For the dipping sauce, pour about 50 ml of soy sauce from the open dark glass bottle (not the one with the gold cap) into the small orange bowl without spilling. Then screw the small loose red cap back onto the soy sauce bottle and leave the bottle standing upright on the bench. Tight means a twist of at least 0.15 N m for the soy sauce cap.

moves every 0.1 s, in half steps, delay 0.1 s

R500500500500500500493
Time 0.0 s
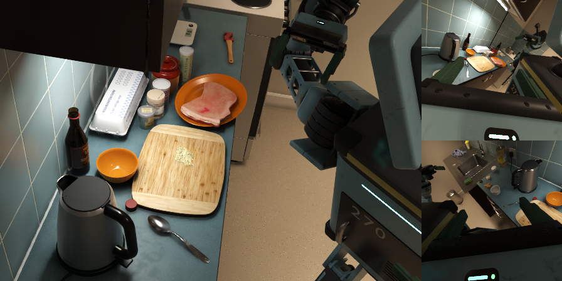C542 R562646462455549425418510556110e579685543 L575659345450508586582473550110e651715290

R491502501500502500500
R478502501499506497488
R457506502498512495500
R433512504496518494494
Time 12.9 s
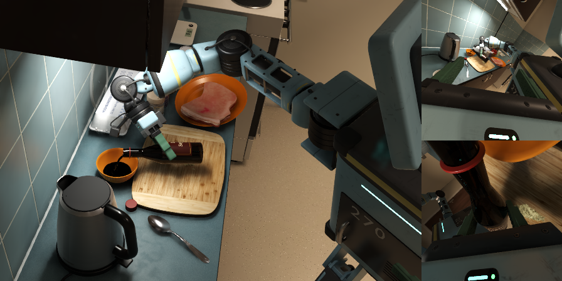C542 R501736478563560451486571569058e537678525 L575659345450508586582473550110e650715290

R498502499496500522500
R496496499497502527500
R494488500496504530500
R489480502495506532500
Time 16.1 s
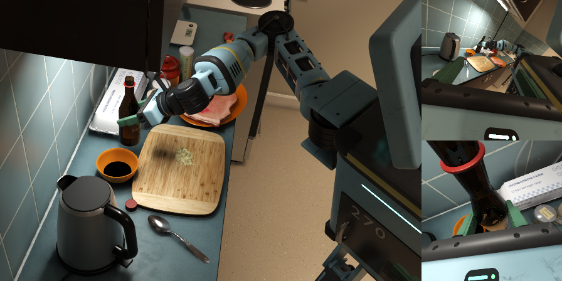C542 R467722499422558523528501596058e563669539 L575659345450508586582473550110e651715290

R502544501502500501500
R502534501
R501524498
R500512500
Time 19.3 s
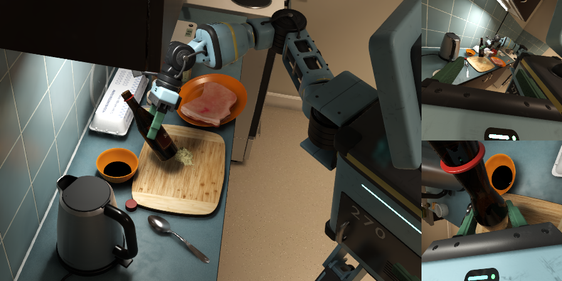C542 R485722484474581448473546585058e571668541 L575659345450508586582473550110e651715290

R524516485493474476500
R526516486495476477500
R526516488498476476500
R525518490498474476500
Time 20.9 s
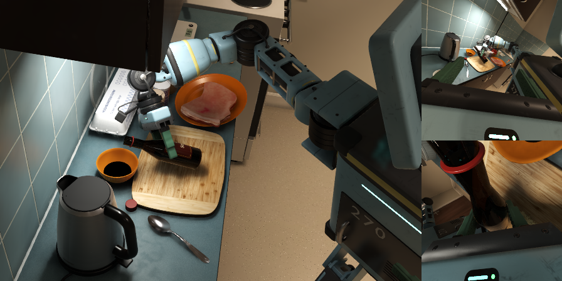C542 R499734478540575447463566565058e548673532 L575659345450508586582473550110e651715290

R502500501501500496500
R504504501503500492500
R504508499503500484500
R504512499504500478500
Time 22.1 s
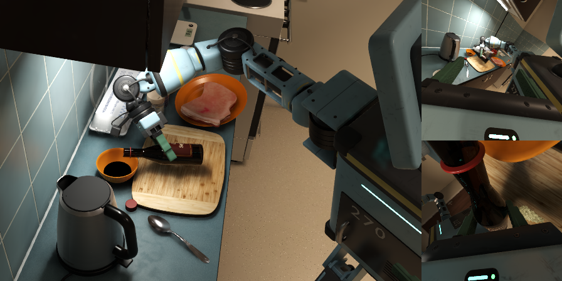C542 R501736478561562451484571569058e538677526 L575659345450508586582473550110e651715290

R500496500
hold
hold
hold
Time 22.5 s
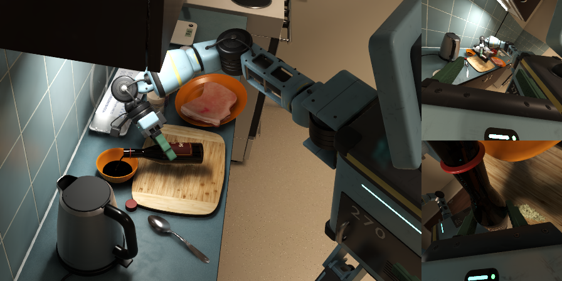C542 R501736478562561451486570570058e537677525 L575659345450508586582473550110e651715290

hold
hold
R500500500
R502502501499500504500
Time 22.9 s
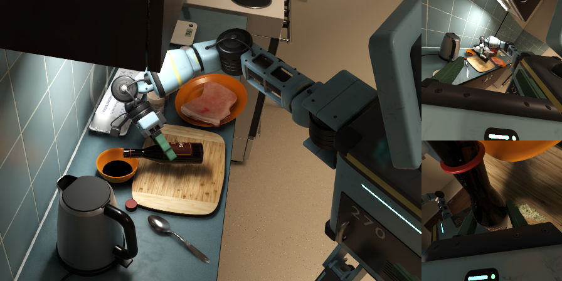C542 R501736478562561451486570570058e537677525 L575659345450508586582473550110e651715290

R502504501497500508500
R500504500497500509500
R498502499497500516500
R496498499496502522500
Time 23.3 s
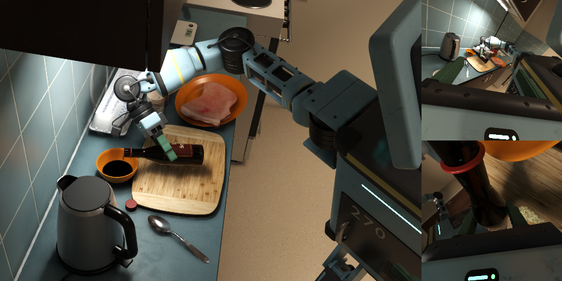C542 R501737478559563450482571569058e539677526 L575659345450508586582473550110e651715290

R494490500494502528500e536494525
R491484501496504530500e539494527
R487478502496508530500e542488525
R483476505496514528500
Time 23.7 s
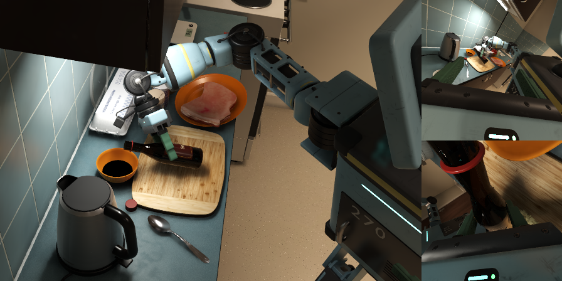C542 R500735478544573447469568567058e546675531 L575659345450508586582473550110e651715290

R478474507499520527500
R475470510500524525500
R475474510500526523500
R474474512500526523500
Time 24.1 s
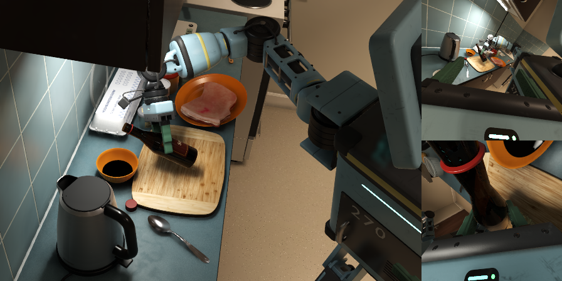C542 R495730480520579442464561571058e556672537 L575659345450508586582473550110e651715290

R474474512502526524500
R474478512505526523500
R474480514505526523500
R473480516507526524500
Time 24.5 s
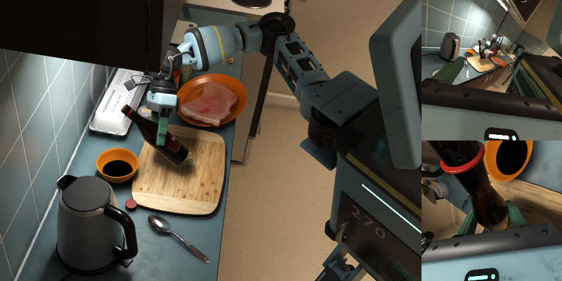C542 R489725482493582442468553579058e565669540 L575659345450508586582473550110e651715290

R475482517507526522500e533492508
R476482515507526522500
R475484517509526522500
R476486519512528521500
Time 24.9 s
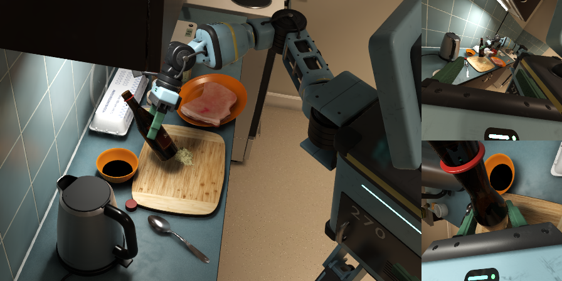C542 R483721485468581451476544587058e572667542 L575659345450508586582472550110e651715290

R476486519514528522500
R476486519514526520500
R476488519514526520500e504474495
R478490520514526520500e499484496
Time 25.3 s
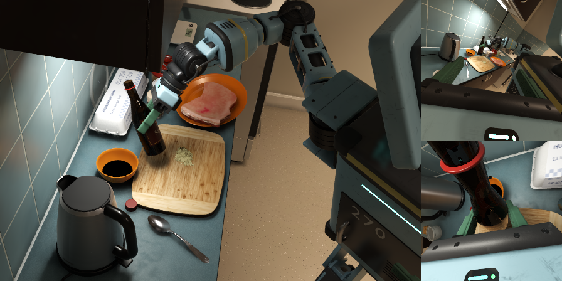C542 R478719490446578467488531594058e575660541 L575659345450508586582473550110e651715290

R479490518517526519500e492494497
R480492521517528517500
R478494520517528517500
R479494522519526517500
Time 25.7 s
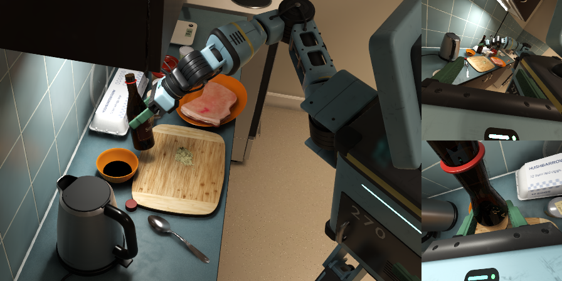C542 R473717494431571489503519598058e574658540 L575659345450508586582473550110e651715290

R480496521520526516500
R482500521519526513500
R486510516517522512500
R489520513514516509500
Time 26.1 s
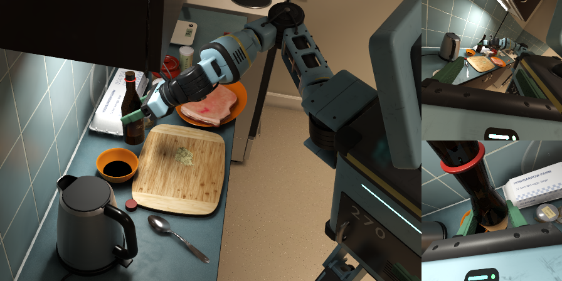C542 R468717498423563513521506598058e568663540 L575659345450508586582473550110e651715290

R493536508509510505500
R497546503
R500548500502502501500
R502544501
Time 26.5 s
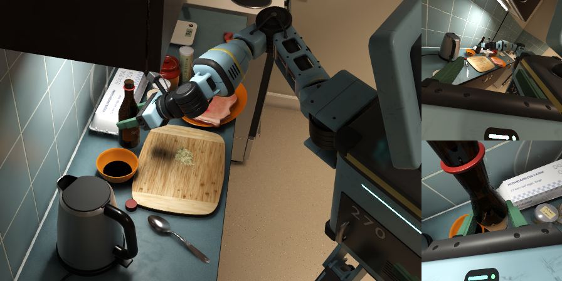C542 R467724500422558523529501596058e561666538 L575659345450508586582473550110e651715290

R502534501
R501522498
R501512498
R502504501
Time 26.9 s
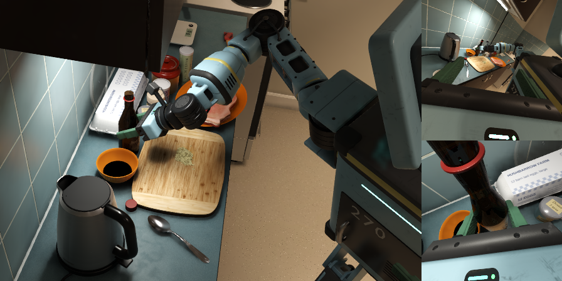C542 R467732500422558524529500596058e558667537 L575659345450508586582473550110e651715290

R502502501
hold
hold
R500498500
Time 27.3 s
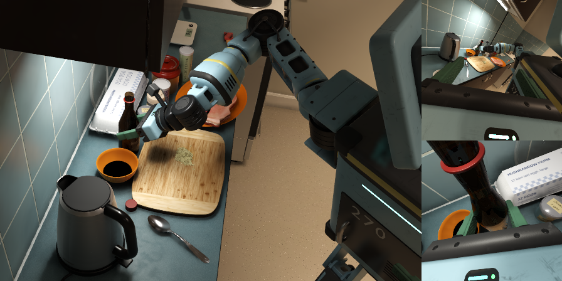C542 R467733500421557524529500596058e558667537 L575659345450508586582473550110e651715290

hold
hold
hold
R500500500499500502528
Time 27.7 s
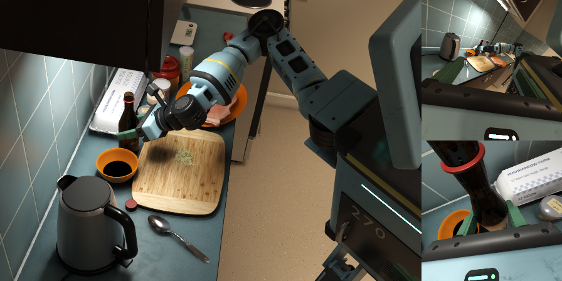C542 R467733500422558524529500596058e558667537 L575659345450508586582472550110e651715290

hold
hold
hold
hold
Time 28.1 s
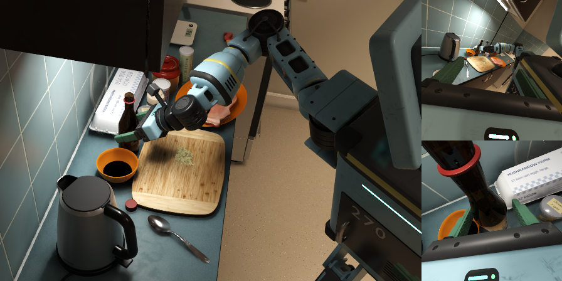C542 R467733500421557523529500596086e558667537 L575659345450508586582473550110e651715290

hold
hold
hold
R510498497
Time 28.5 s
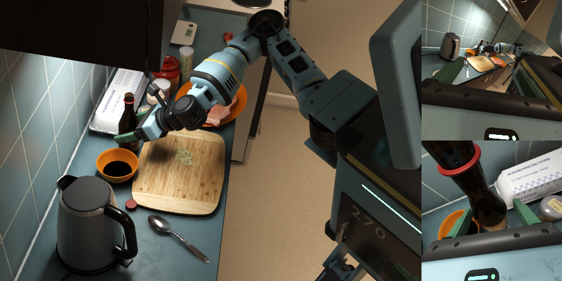C542 R467733500421557523529500596086e558667537 L575659345450508586582473550110e651715290

R519492494
R536482489501500498500
R548472483501500496496
R552468467504494489500
